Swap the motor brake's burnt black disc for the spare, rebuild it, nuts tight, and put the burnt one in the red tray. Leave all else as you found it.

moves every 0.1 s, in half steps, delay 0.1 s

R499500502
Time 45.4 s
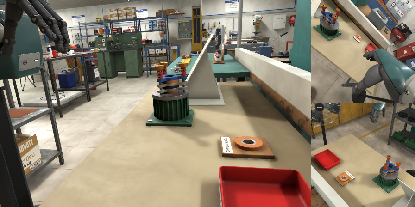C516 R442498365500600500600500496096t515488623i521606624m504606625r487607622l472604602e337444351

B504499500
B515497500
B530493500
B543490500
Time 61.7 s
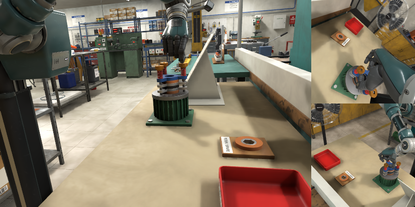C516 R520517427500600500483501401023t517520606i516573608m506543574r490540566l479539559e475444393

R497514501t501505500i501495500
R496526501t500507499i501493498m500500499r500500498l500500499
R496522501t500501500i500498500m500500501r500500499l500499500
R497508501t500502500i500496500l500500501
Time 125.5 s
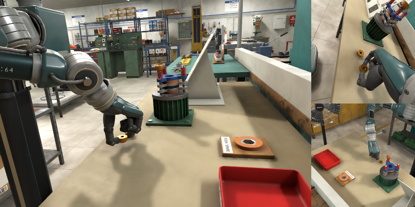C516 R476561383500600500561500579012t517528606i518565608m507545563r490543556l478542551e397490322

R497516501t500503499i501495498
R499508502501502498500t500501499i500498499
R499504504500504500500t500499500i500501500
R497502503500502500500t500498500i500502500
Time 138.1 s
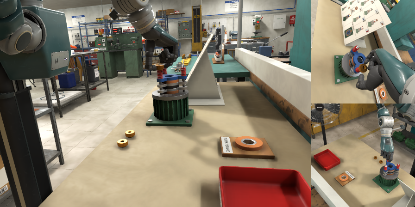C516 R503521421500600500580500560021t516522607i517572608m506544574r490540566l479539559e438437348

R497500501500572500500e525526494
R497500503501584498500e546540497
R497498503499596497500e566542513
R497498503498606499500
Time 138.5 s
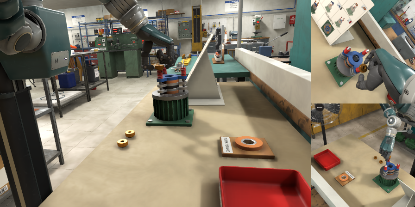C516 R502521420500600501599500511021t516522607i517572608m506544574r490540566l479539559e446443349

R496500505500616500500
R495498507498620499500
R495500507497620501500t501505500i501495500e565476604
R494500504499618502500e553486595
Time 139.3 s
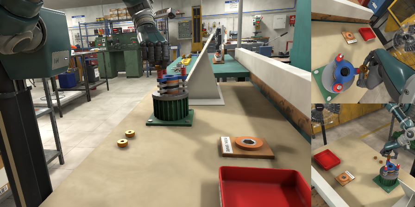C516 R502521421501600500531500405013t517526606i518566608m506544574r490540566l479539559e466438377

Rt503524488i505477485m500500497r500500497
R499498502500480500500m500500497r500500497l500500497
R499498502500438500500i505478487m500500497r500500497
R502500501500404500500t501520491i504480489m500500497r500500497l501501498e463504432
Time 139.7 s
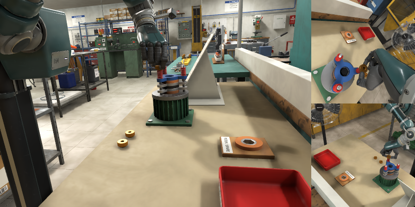C516 R502521421500600500540500408011t518528606i518565607m506544571r490540563l479540557e464438373

R502500501500392500500t501517492i504482491m500500497r500500497l501501498
R502500501500390500500t501514494i503485493m500500497r500500497l500501498
R502502501500390500500t501511495i502487494m500500497l500500498e439540398
R501502503500392500500t501509496i501489495m500500497r500501497l500500498
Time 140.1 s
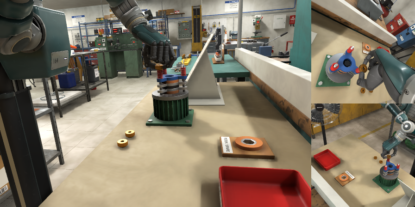C516 R502521420500600500592500462011t517528607i519564608m506544567r490540559l479541554e453443354

R501502503500396500500t500507497i501491496m500500497l500501498
R499502502502402501500t499505497i500493497l500501498e441552428
R499502502502410501500t499504498m500501498r500501499
R499502502502418501500i501494498
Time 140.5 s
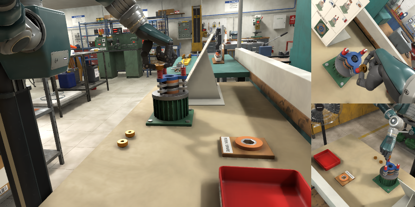C516 R503521421500600500595500533011t518528607i518565608m506544564r490541557l478541552e442452340

R501502503502420501500r499502499e488556468
R501502504502422501500e504576472
R499502504502422501500e516586480
R499502504501416503500e530586494
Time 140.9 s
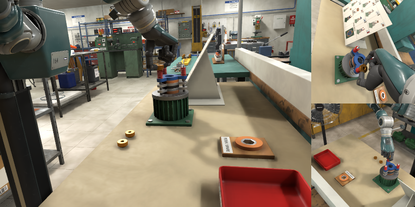C516 R503521421500600500562500578012t518528607i518565608m506545563r490543556l478542551e443466335

R498504506501408503500e543574509
R496504505501400503500
R496502505501394503500
R496502505501390503500
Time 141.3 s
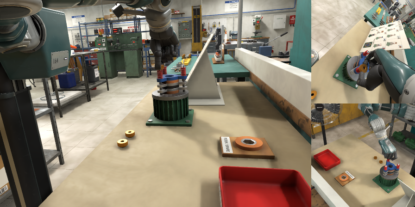C516 R503521421501600500501500600011t518528606i518565608m506545563r490543556l478542551e453476339

R495502507501388504500i501493497e577514563
R494502506501388504500e576506572
R494502504499388504500t500504498i501492497e571496576
R492502504499388502500t500505498e564490578
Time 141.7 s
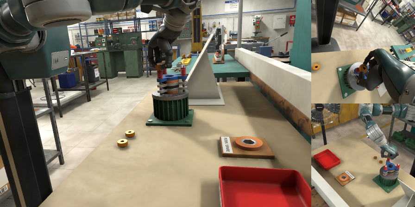C516 R503521422501600501430500571011t517528606i518565607m506545563r490543556l478542551e467478353

R492500504499388502500
R492500504499388502500i501492497e544470573
R492500504497388501500e532432573
R493498502497388501500e517406572
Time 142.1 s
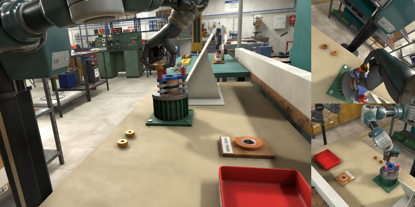C516 R503521422501600502400501500011t518528606i518565607m506545563r490543556l478542551e476470367

R496498501497388501500e506410566
R496500501497410501500t500503499i501495499e501440545
Rt500501500i500499500
R497500501499512502500t500499500i500501500
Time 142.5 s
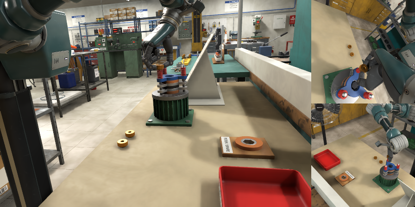C516 R502521422500600500423501436011t518528606i518565608m506545563r490543556l478542551e476457376

R497500501500564500500t499498500e496508486
R499502502498598499500t499497500i500502500
R499500502498612499500t500497500i500502500e482508460
R499498504500616500500t499495500i499505499m500499504r500499502l500499502e474504448
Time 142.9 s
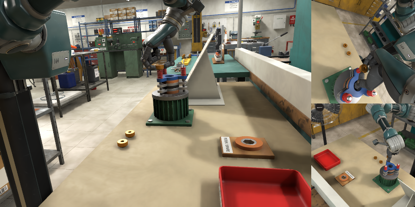C516 R502521422501600500402500478015t517525607i517567608m506545563r490543556l478542551e474459370

R501496504500616500500t499497500i499504500m500498507r500498506l500499503
R501498503502616501500m500498507r500499505l501497504
R500498500502614501500m500500506l501499505e447528416
R500498500500614500500m500501505r500500502
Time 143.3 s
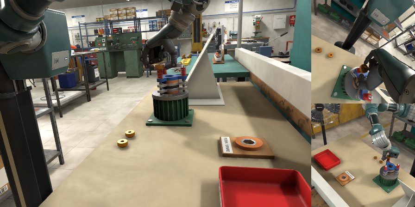C516 R503521422500600500417501556020t516522607i517571608m506543570r490541561l478539555e466461356

R499498502500614500500r500500502l500501503
R499496502500616500500r500500502l500500502
R500496500503616499500r500500502e421484442
R500496500503610499500r500500502
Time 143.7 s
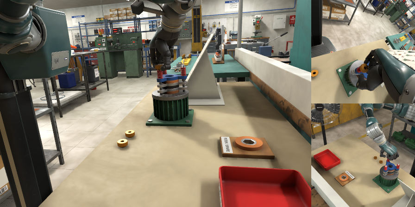C516 R503521421500600499482501598020t516522607i517571608m506544574r490541564l478539559e451461342

R497494501503600499500e438456478
R497496501501592498500r500499501
R497496501501578498500e461430514
R497496501501566498500r500499501
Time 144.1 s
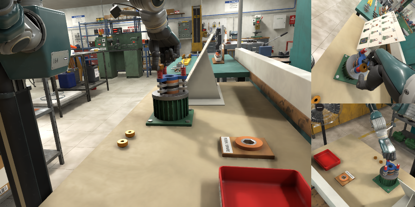C516 R503521421500600500549500587020t516522607i517571608m506544574r490541565l478539559e441449341

R497496501500560500500
R497498503500560500500e489434543
R497498503500562500500e498462529
R497500501498564499500e509496510
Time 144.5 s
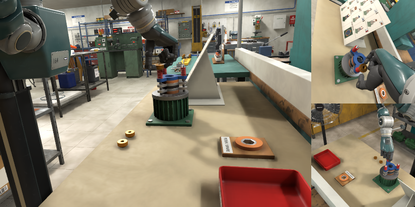C516 R503521421500600500581500558020t516522607i517571608m506544574r490540566l478539559e438436349

R499498502500566500500e522518499
R499500502500576500500e540530501
R497498503498594499500e564534516
R496500505498606499500e581530539
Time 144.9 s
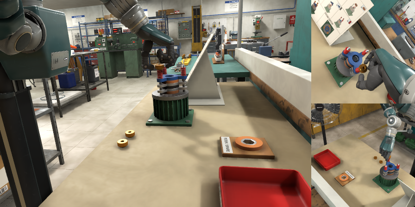C516 R503521420499600500599501511020t516522607i517571608m506544574r490540566l478539559e446441350

R495500507498612499500
R494500504498612499500
R494498504498614499500
R494500504500614500500t501505500i501495500e553486591
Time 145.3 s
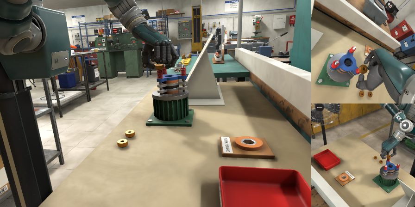C516 R502521420500600501584500445020t516522607i517571608m506544574r490540566l478539559e458440362

R496500505499614502500
R496500505499588502500i501495500
R496500505499546502500t500501500i500497500
Rt500506497i501492496m500500499r500500499
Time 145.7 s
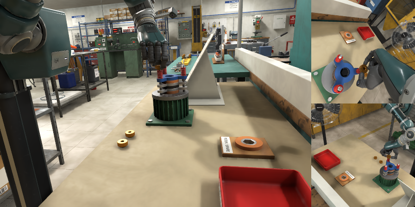C516 R502521421501600500520500402013t517526607i518566608m506544574r490540566l478539559e467439378

Rt502518492i504482490m500500497r500500497l501500498
Rt503527485i506475483
R499498502500476500500t503522489i502479487m500500497r500500497l501501497
R500498500500434500500t504520490i499480489m500500497r500500497e475494463
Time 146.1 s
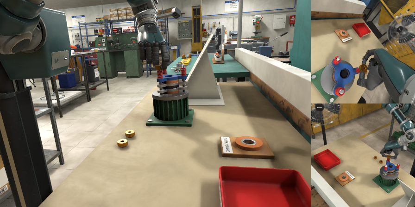C516 R502521421500600500519500402009t516529605i521563607m506544571r490540563l479539557e467439377

R498496499500400500500t504516493i502483492m500500497l501500498
R498496499500388500500t502514495i503486494m500500497r500500497l500500498
R500498500500386500500t500510496i501489495m500500497l500500498e447522403
R502500501500386500500t499507497i500491497m500500497r500501497l500500498
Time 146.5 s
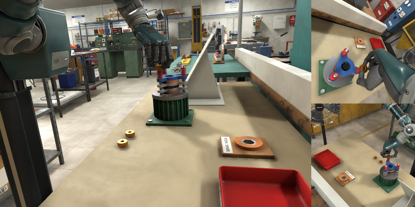C516 R502521420500600500577500436010t519529606i519564608m507544567r490540560l479540554e458441362

R502500501500388500500t499504498i500493498m500500497r500501497l500501498e432546398
R500500500502390501500t499503498i501495498m500500497l500501498
R502502501502396501500t499501498i501496498m500501499r500501499e437554420
R502502501503406499500t499501499i501496499m500501501r500502500l501500500
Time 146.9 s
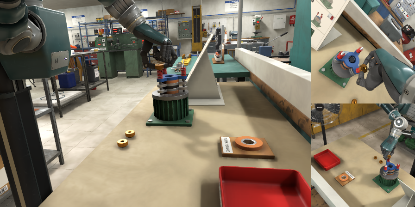C516 R502521421499600500599501510011t519528607i517565608m507544563r490541557l478541552e445450343

R501502503503416499500t498500499i500497499m500500503r500501502l501500502
R499502502502420501500t499503499i501495498
R501502503502422501500m500500501l500500501e496558475
R501502503502422501500t499505498i501493497m500500499r500501499l500500499e510576478
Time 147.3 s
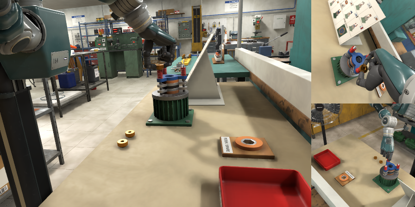C516 R503520421500600499576500565012t518528606i518565608m507544566r490542559l479541553e441459336

R499502502502418501500t499506497i501493497m500501498r500501498e524586487
R499502504501410503500m500501498l500501498
R499502504501404503500t499505498m500500498r499500498
R498502506501396503500
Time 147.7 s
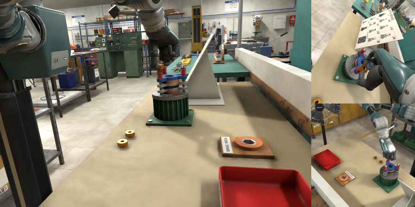C516 R503520421501600499525501597011t518528606i518565607m507545564r490543557l478542552e448472337

R498502506501388503500
R496502505501386503500e575514558
R496502505501386503500
R494502504501386503500
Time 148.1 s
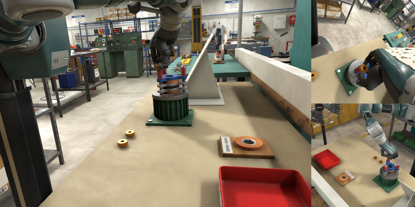C516 R503520421501600500450501587011t518528606i518565607m507545563r489543556l478542551e463475348

R494502504501386504500e566502577
R494502504499386504500
R494500504497384501500e547472576
R494500504499384502500e532438573
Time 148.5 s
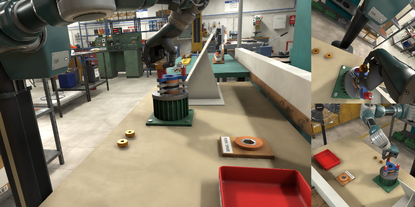C516 R503520422501600501403500524011t518528606i518565607m507545563r489543556l478542551e474474363

R494500504499386502500e519414572
R495500502497386501500e506414566
R496498501497404501500t499503499i501495499e500436549
Rt500501500i500499500
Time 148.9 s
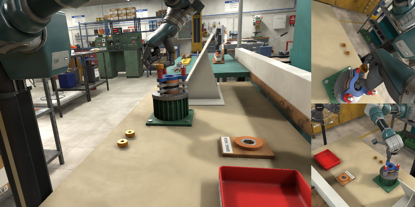C516 R502520422501600501416501446011t518528606i518565607m507545563r489543556l478542551e476458375

R497500503499504502500t500499500i500501500
R497502503500558500500t500498499i500501499e498504489
R499502504498596499500t499497499i500502499
R499500502498612499500t499497500i499502500e482506460
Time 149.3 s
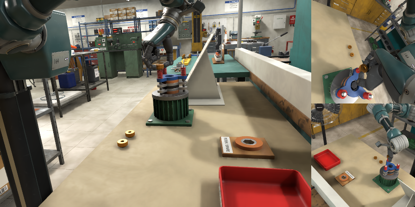C516 R502521422500600500409500458014t518526606i518566607m507545563r489543556l478542551e475458373

R500500500500614500500t499495500i499505500m500499503r500499502l500499502
R502498501500614500500t499497500m500499507r501497503e465506437
R501498503500614500500m500498507r500498506l501498505e459522424
R501500503500614500500m500500506r500499504l500499504e450534414
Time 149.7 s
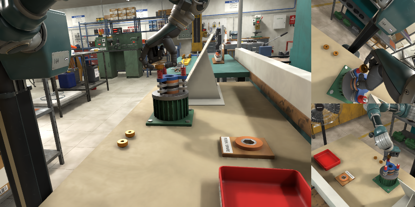C516 R503521422500600500407500537020t517522606i517571607m507543568r490540559l478541553e469459361

R500500500500614500500m500500504r500500503l500500503
R501498498501614498500m500501503r500500502l500500502
R500496500501614498500r500500502e423488435
R498498499501614498500r500500502l501500502
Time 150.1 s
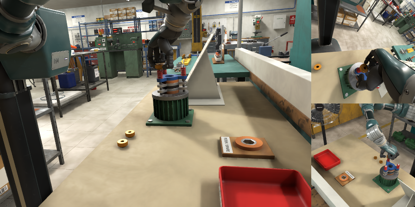C516 R503521421500600499453501588020t517522606i517572607m507543573r490540563l478540557e459462348

R498498499501610498500r500500502e425464461
R497498501501600498500m500500501r500500502l500500501
R499496502501592498500l500499501e448436498
R497496501501580498500
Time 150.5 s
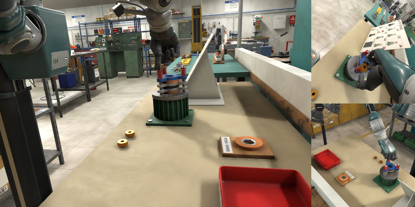C516 R503521421499600500535501594021t517522606i517572607m507544574r490540566l478540559e442452341

R497496501501566498500
R497498501501558498500e480426539
R497498501498556499500e490444535
R495498502498560499500e498468525
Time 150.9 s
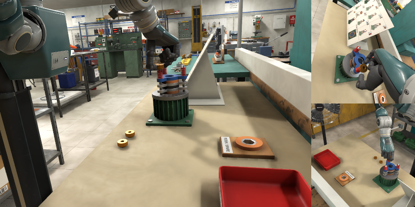C516 R503521421500600500574500568021t517522606i517572607m507544574r490540566l478539560e438437347

R497500501500562500500e507496509
R497500501500564500500e519514500
R497500501500572500500e534526499
R497498503500590500500e559536514
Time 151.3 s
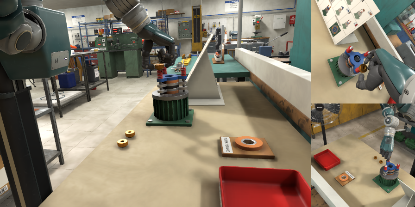C516 R502521420499600500596501529021t517522606i517572607m507544574r490540566l478539560e441438349

R498498506498606499500e580534532
R496500505498612499500
R495500507498612499500
R494498504498614499500
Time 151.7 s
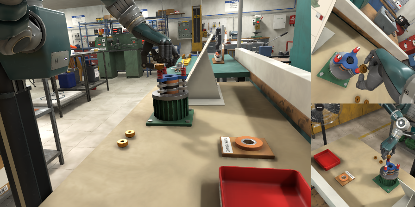C516 R502521420500600501590500457021t517522606i517572607m507544574r490540566l478539560e457440361

R494500504497614501500t500504500i500496500e556484594
R494500504499614502500
R494500504499596502500t500504500i500495500
R497500503499554502500i500496500
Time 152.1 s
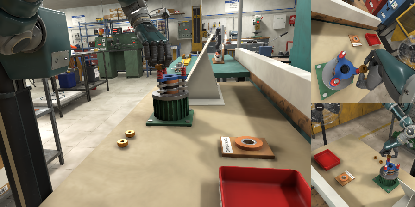C516 R502520421501600500532500405016t517525606i517568607m507544574r490540566l478539560e466439377

R497500503499518502500t500502500
Rt500499500i500500501
R497500503500500500500t501507497i502492496m500500499r500500499l501500499
Rt502519492i504481489m500500497r500500497l501500497
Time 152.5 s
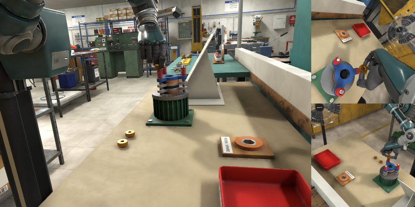C516 R502520421500600500518500402012t517527606i518565607m507544574r490540566l479539559e467439378

Rt503525488i505477485
R499500502500484500500t502521491i504480488m500500497r500500497l501500497
R500500500500442500500i504479489m500500497r500500497e479494469
R500500500500406500500t502518492i504481490m500500497l500500498
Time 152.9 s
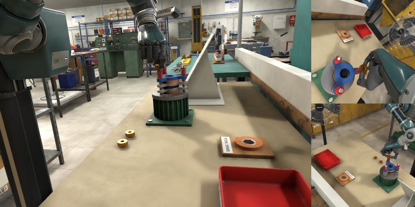C516 R502520421500600500534500406011t517528606i518565608m507544570r490540562l479539556e465439376

R500500500500388500500t502516493i503483491m500500497r500500497l500500498
R500502500500386500500t502513494i503485492m500500497l500500498e449520405
R502502501500386500500t501511495i502488494m500500497r500501497l500501498
R502502501500386500500t501509496i502490495m500500497l500501498e433544396
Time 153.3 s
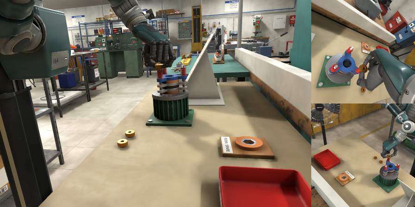C516 R502520420499600500591501458011t518528606i517565608m507544566r490540559l479540553e455442358

R502502501500388500500t500508497i502491496m500500497r500501498
R501502503501394498500t500506497i502492496m500501498r500501499l500501499
R501502503503404499500i501492497m500501498l500501499e446550436
R499502502502414501500t499506498r500501499
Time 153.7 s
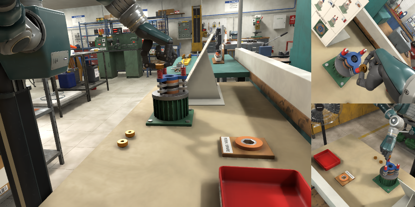C516 R503520421500600500595500531012t518528606i518565608m507545563r490541557l478541552e443452341

R499502502500418500500r499501499l500501499
R501502504502420501500r499501499e492558469
R499504504502422501500r500502499e507576475
R499504504502418501500e521584484
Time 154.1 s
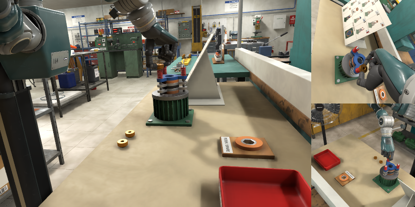C516 R503520421500600500563500578012t518528607i517565608m507545562r490542556l478542551e442462336

R499504504502412501500t499505498i501493497r500501500
R499504504502406501500
R498504506502396501500t499504498
R496504505501390503500
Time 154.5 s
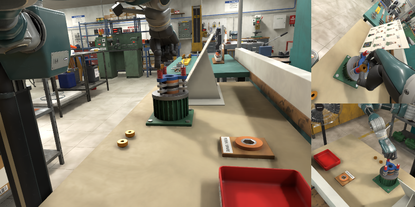C516 R503520421501600500502500600011t517528606i518565608m507545562r490543556l478542551e451473338

R496504505501386503500
R496502505501384503500e577514565
R494502504501384503500t500504498
R494502504499386502500t500505498i501492497e568502577
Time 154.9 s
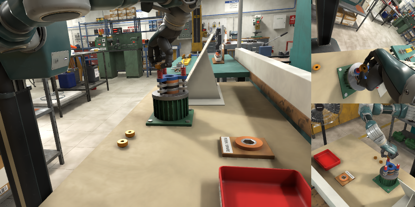C516 R503520422500600501429500570011t517529606i518565607m507545562r490543556l478542551e466476351

R494502504500386500500
R494500504500386500500e548478574
R494500504497386501500e537442577
R493500502498386499500e521412573
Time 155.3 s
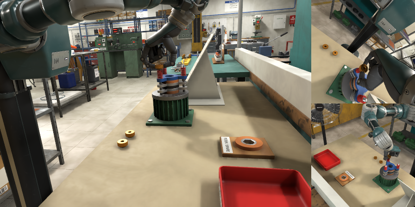C516 R502520422501600501400501498011t517529606i518565607m507545562r490543556l478542551e475471366

R494500500498386499500e508412567
R496498499497396501500e500428553
R496492501497434501500
R497486501
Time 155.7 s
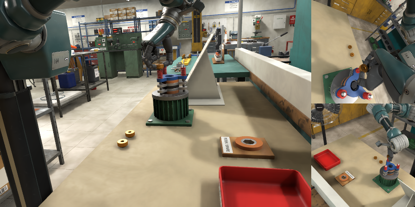C516 R502520422500600500424500435011t517529606i518565608m507545562r490543556l478542551e476456376

R497478501500496500500t499504498i501493497
R497472501t499503498i501494497
R499478504
R499486504t500503499
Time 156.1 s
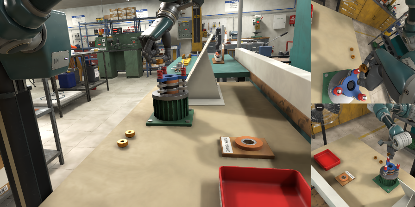C516 R502515421500600501425500434011t517529606i517565608m507545562r490543556l478542551e475455376

hold
Rt500504498i501493497
hold
hold
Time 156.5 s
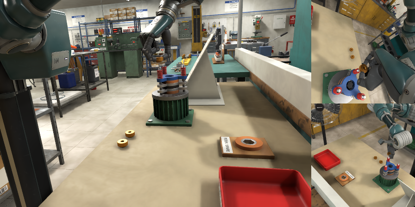C516 R502515422500600500425500434011t517528606i517565608m507545562r490543556l478542551e475454376

R482498472500538500500e482496466
R464498440498578499500e460498427
R453498418500604500500e437504395
R450500414500610500500e420510385
